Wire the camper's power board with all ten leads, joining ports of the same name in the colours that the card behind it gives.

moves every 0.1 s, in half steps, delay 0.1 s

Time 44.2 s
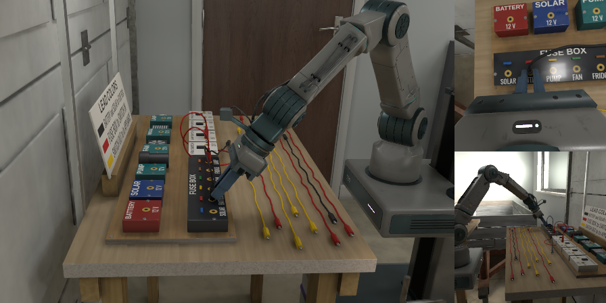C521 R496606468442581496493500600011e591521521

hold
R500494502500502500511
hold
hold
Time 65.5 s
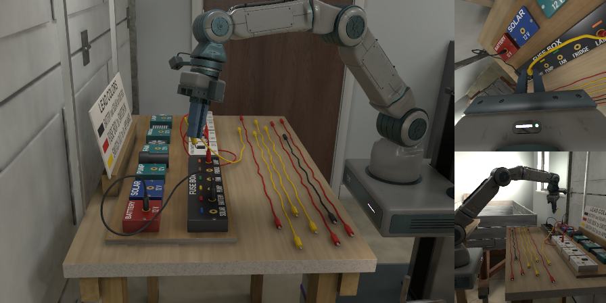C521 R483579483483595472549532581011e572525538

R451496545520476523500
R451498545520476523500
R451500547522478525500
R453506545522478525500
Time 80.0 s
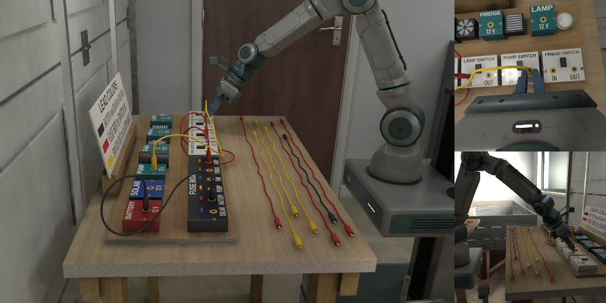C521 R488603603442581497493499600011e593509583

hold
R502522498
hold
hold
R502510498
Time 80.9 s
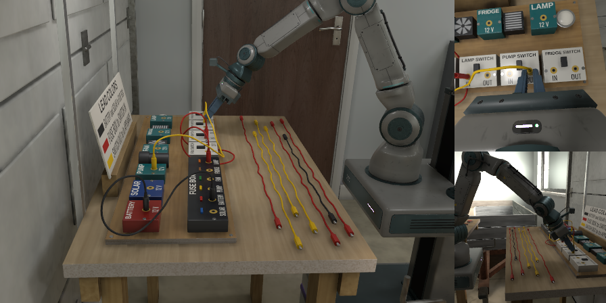C521 R488604603443582497493499600011e592510583

R502498500500500500511
hold
hold
hold
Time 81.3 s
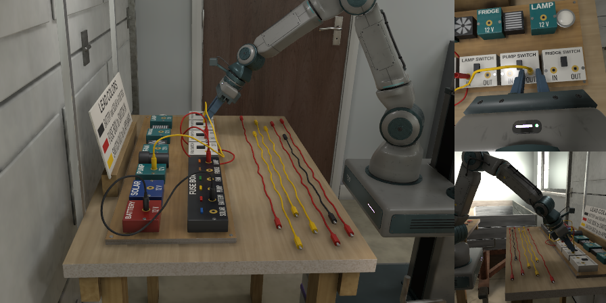C521 R488604603443582497493499600022e592509583

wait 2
R518472503
R536446506502498498500
R539442508509490491500
R527462508519482483500
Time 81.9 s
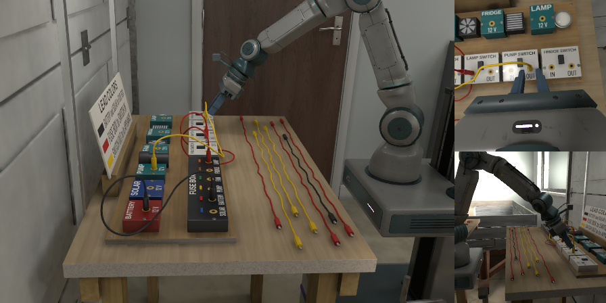C521 R492599604443582497493498600022e597507581

R519474509523478478500
R519472511525478478500
R519472513525478478500
R519472513525476478500
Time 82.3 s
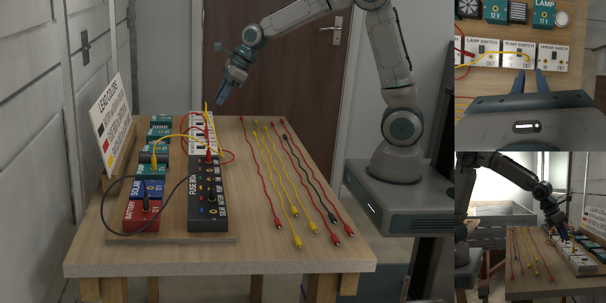C521 R497592605453588502480487597022e599506577

R521472513523476478500
R521474515523478478500
R521478517525478480500
R521480519525478480500
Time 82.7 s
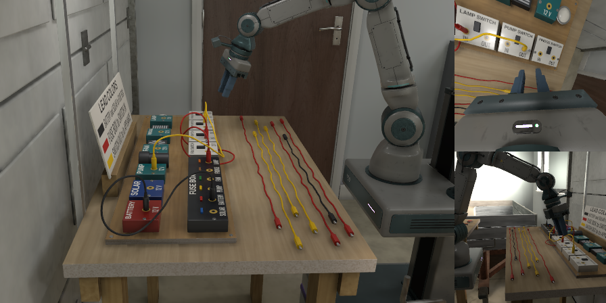C521 R501586608466594511462476589022e600505575

R522482523525478478500
R522488527525478478500
R522496529523478478500
R520502531523476478500
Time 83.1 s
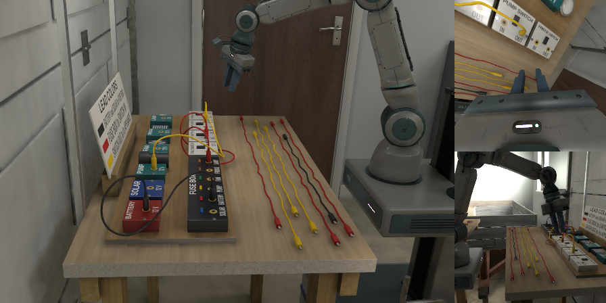C521 R506582613479595525442467575022e599505574

R518508531525476478500
R518514529525478478500
R518518527525478480500
R516522525525478480500
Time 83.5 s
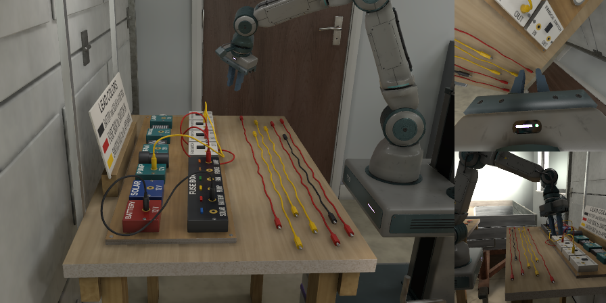C521 R510583620489592539426467558022e597506574

R516524523525478478500
R513526521523478478500
R513530519523478478500
R511530517525478480500
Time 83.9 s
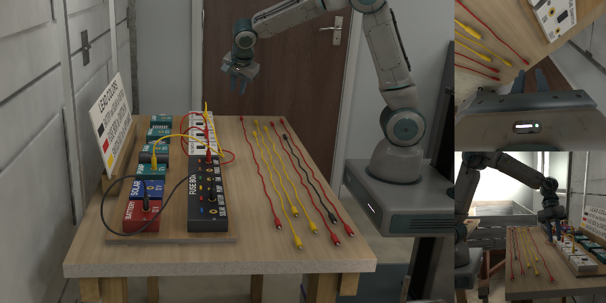C521 R513587624495586551414470542022e595507573

R511532515525478480500
R513530513525478478500
R511532513525478478500
R509532513525476480500
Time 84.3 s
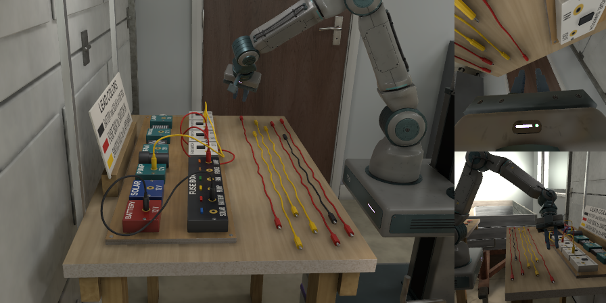C521 R515595628498575566404479520022e591508571

R511532513523476480500
R513534511523478478500
R511538513521482481500
R511538513517484485500
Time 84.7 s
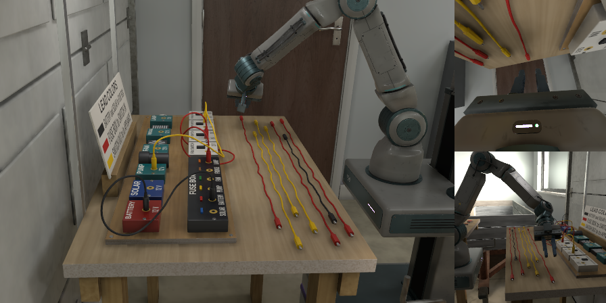C521 R518601630496563577400493501022e587511569

R509526507509490491500
hold
R500500500
hold
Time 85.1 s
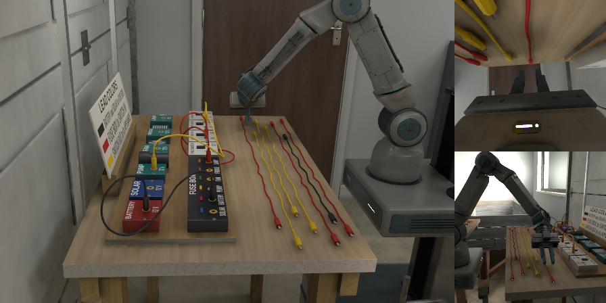C521 R519607632495557582400500493022e583513568

hold
hold
R498510530500502502500
R494522559502504502500
R494532565
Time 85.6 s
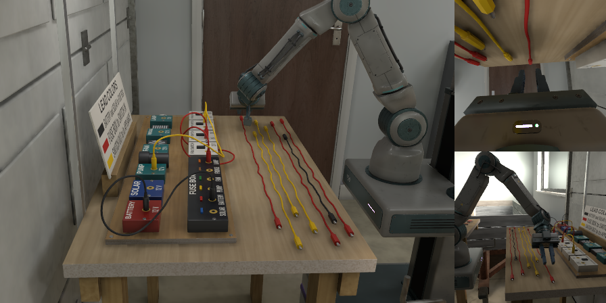C521 R519607634495557582400500494022e582513569

R497532546500504500500
R500530528
R499528514
R498520504
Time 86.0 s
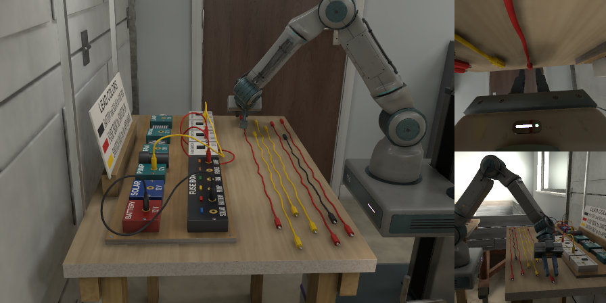C521 R518613644497557582400499497022e575518573

hold
R500504500
hold
R500504500500500500478
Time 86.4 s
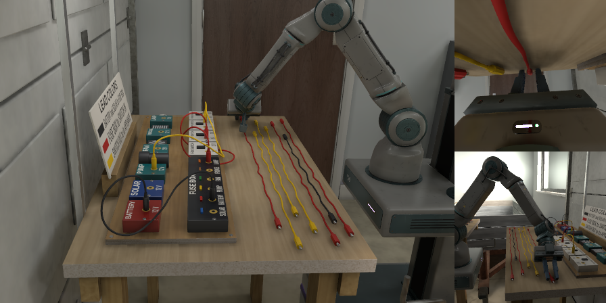C521 R518616645497556583400499497022e574519573

hold
hold
hold
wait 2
R500480498494504504500
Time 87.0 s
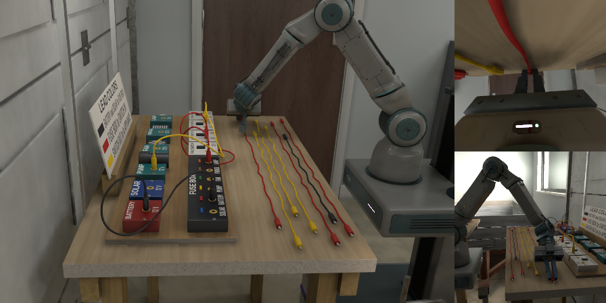C521 R517616645497556583400499497011e574519573

R496458496487510509500
R490444493481516515500
R485450489477520520500
R483452487477522522500
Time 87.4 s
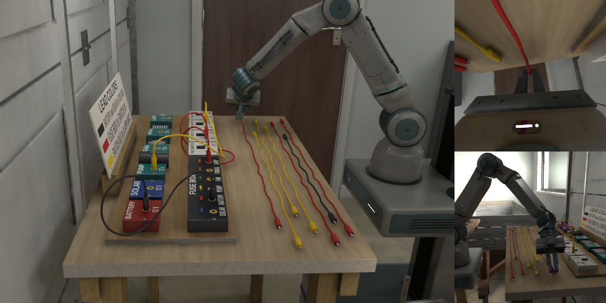C521 R516608644498564577401491505011e579515574

R481452487477522522500
R481454485475522522500
R481456485475522522500
R481456485477522520500
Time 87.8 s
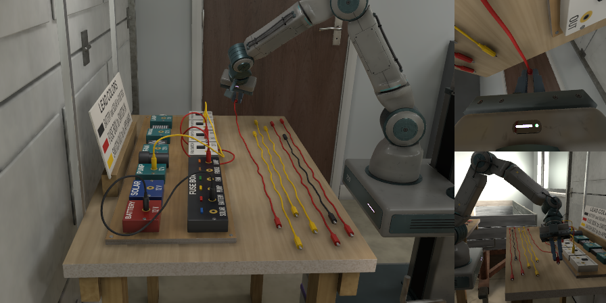C521 R513598641499576565405478524011e585512576

R479456483477522520500
R479458483475522522500
R479460481475522522500
R477464481477522522500
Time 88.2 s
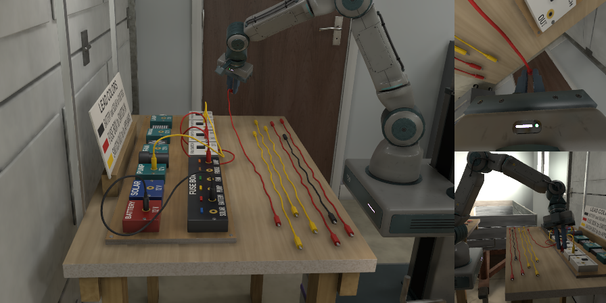C521 R509589638496586552415470543011e588511578

R474466478477522520500
R472470476477522522500
R470474476475520522500
R472478474475522522500
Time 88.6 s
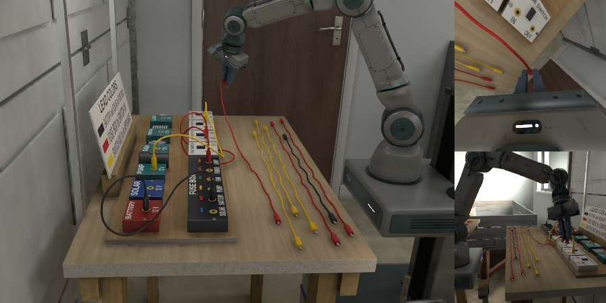C521 R503583633489592538428466560011e589510580

R472482474475522520500
R470488472477522520500
R470492472477522522500
R470494472477522522500
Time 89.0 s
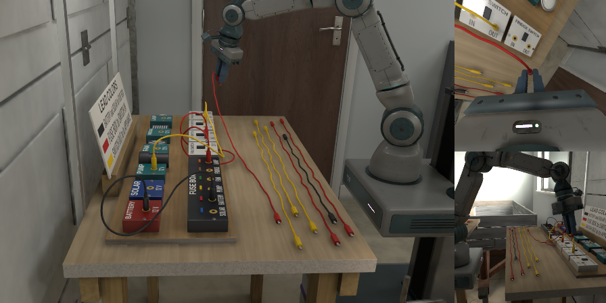C521 R497579627480595524444468576011e589511582

R472498470475522522500
R472504472475522522500
R474510474475522522500
R474516476477522522500
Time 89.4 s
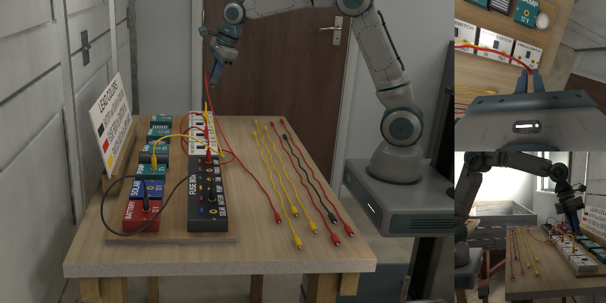C521 R491579621468594512461475589011e590510582

R479524479477522522500
R483530483477520522500
R489536489475520522500
R494540494475522522500
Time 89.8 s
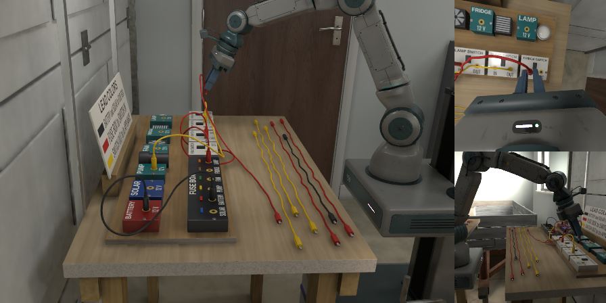C521 R487585617454589503479486597011e591510584

R498544500477522520500
R502554504485516513500
R502560504492508507500
R502542500496502504500
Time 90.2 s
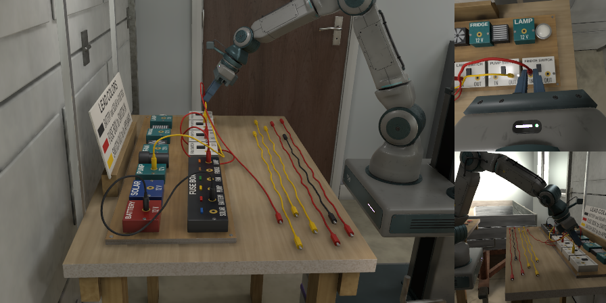C521 R486595617444583498493498600011e593510587

hold
R500500500500500500500
hold
R500500500
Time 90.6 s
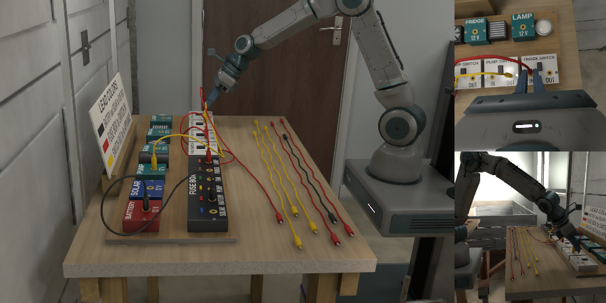C521 R486599617443582497493499600011e592511589

hold
R502508500
R502520500
R500522500
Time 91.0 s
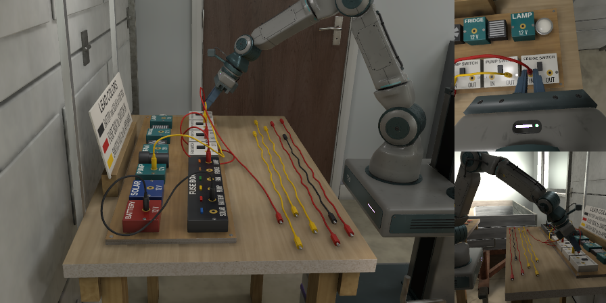C521 R486600617443582497493499600011e592511589

R500518500
R500516500
R500514500
R500512500
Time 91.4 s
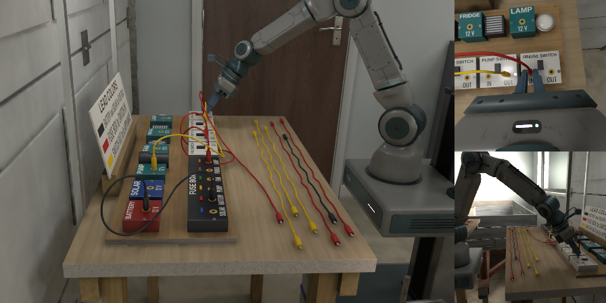C521 R486604617443582497493499600011e591512591

hold
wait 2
R500514500
R500520500
R500526500
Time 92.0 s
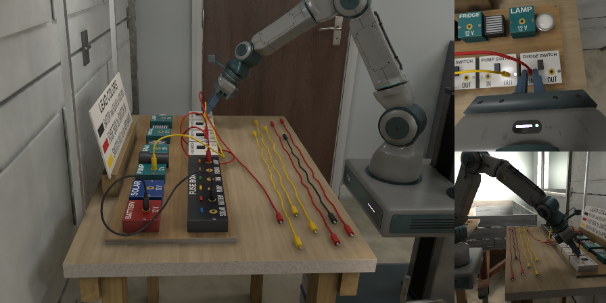C521 R486604617442582497493499600011e591512591

R500528500
R500528500
hold
hold
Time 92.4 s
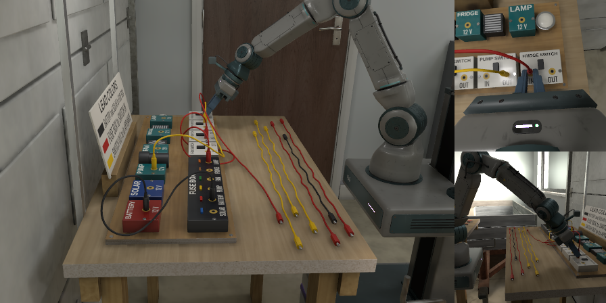C521 R486605617442581497493498600011e590513592

R500508500
R500496500
R500494500
hold
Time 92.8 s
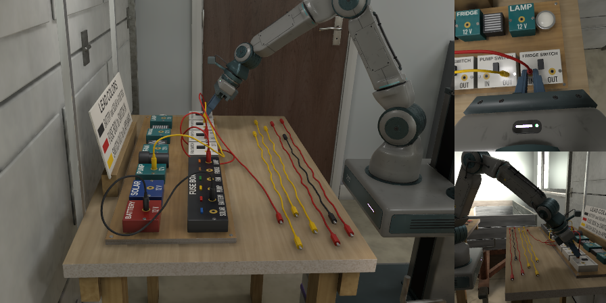C521 R486605617443582497493499600011e590513592

hold
R500494500500500500511
hold
hold
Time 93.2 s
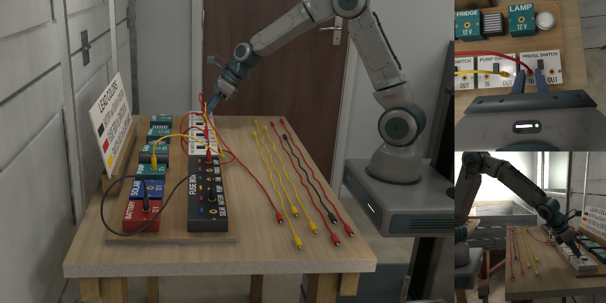C521 R486605617443582497493499600022e590513591

hold
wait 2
R520472497
R537442490498502498500
R548422475491510491500
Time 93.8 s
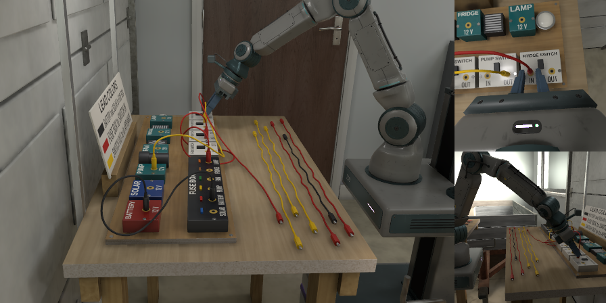C521 R487603617444583497493499600022e592512590

R543426457485516481500
R540432441480520475500
R540440429478522475500
R535456416478524475500
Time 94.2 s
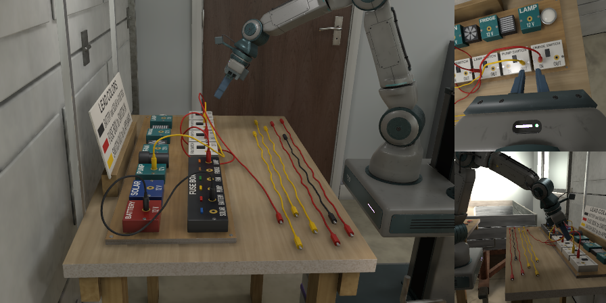C521 R497588609452588494504509600022e601506581

R532472408478522475500
R528486402478522473500
R526496400478522473500
R523502398478522475500
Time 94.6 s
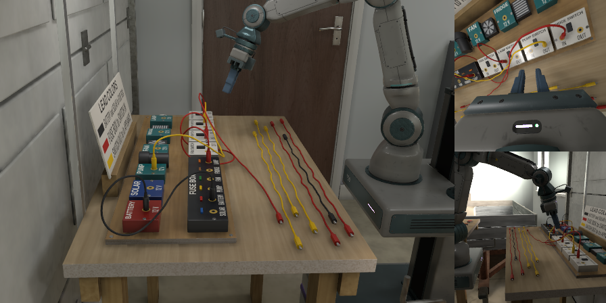C521 R504581590466593487523522595022e605504574

R523504398478522475500
R524504400478522475500
R524504400478522475500
R524504400478522475500
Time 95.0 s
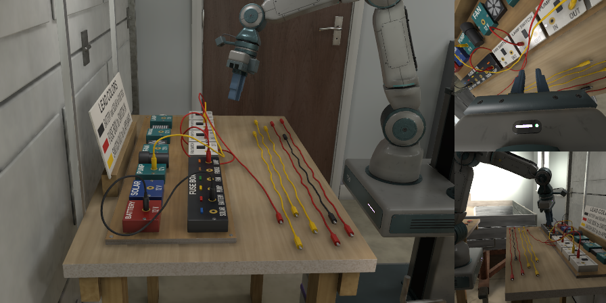C521 R509581569480595477542530586022e604504571

R523504398478522475500
R521504398480522475500
R524504400480522475500
R524504400478522475500
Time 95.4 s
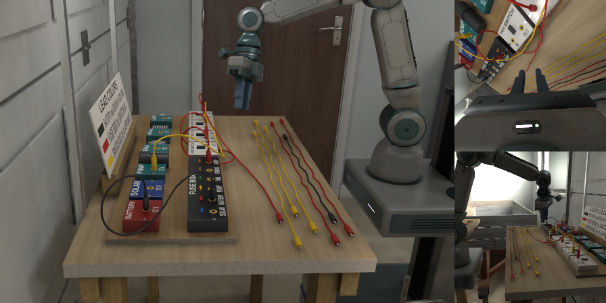C521 R513582548492593465561533572022e602504568

R524504400478522477500
R522504400478522477500
R523504398478522475500
R522504400478522475500
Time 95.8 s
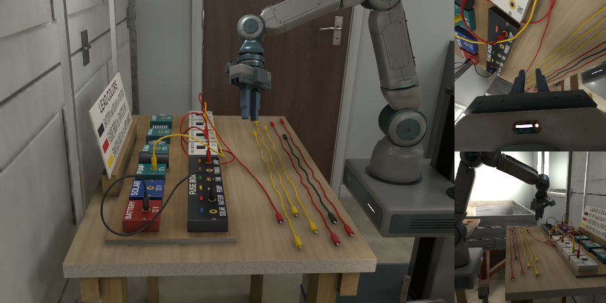C521 R518583527500588452577531556022e600505566

R522508400478522475500
R524516402478522477500
R524526404478522477500
R522536410478522475500e472512496
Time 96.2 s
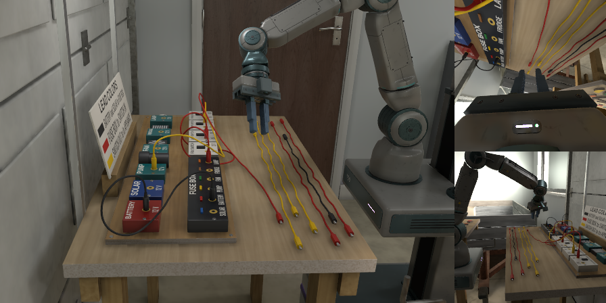C521 R523585506506578438589524539022e597506563

R521546414478524475500
R519558423478524477500
R519566427480522477500
R518570435483520479500
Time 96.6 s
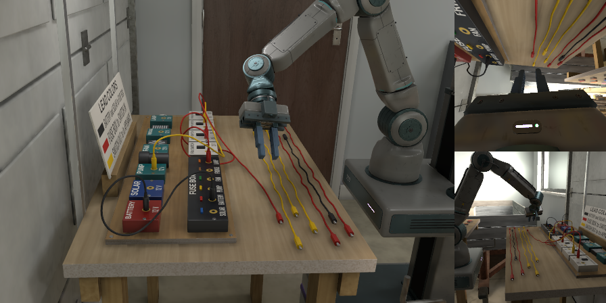C521 R527595487507566426597512520022e590509561

R516564445485516485500
R510538467491508493500
R503514490
R500500500500500500500
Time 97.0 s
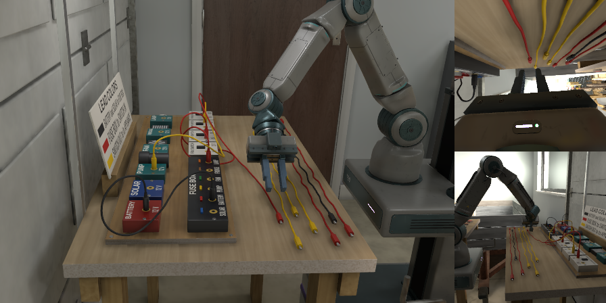C521 R530607476506557418600502509022e580514559

hold
R498500496
R498510474
R499522450
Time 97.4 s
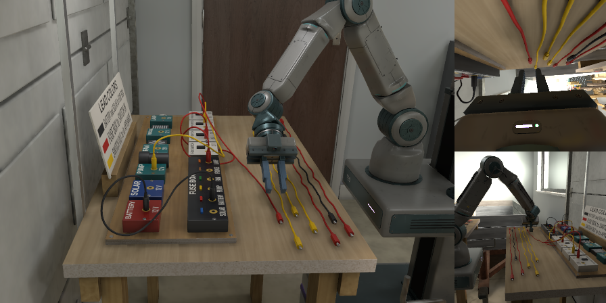C521 R530607475506557418600502509022e580515559

R499532446
R499534458
R500532476
R501528488500502498500
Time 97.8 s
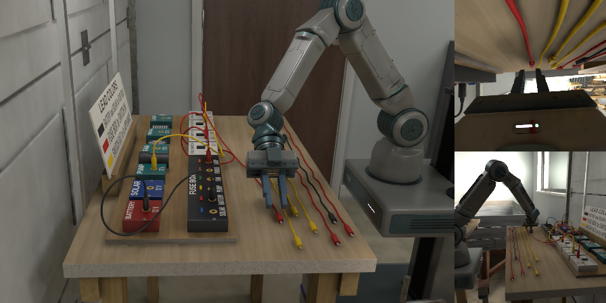C521 R529613466506557418600502509022e574519555

R500516496
R500508500
R500502500
hold
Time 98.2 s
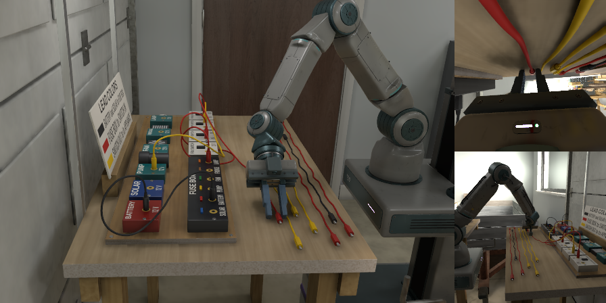C521 R529617464506557418600501508022e571522554

R500502500500500500478
hold
hold
hold
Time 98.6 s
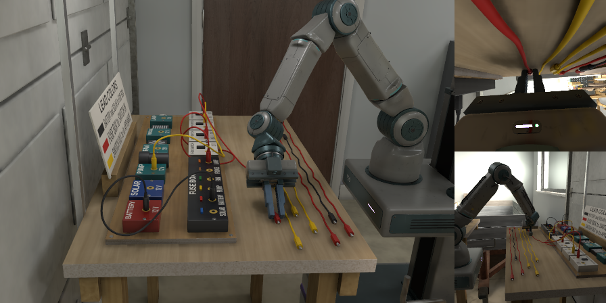C521 R529617464506557418600501508011e571522554

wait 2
R496478502504494506500
R492454507511488513500
R489440511515484519500
R483444517520480523500
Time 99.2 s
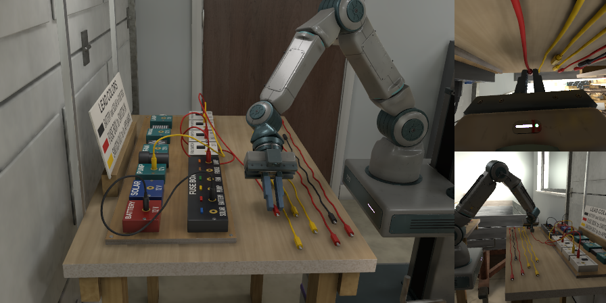C521 R528611465507561421599507514011e575519553

R477448520522478523500
R477448522522478523500
R477450522520478525500
R477452524520478525500
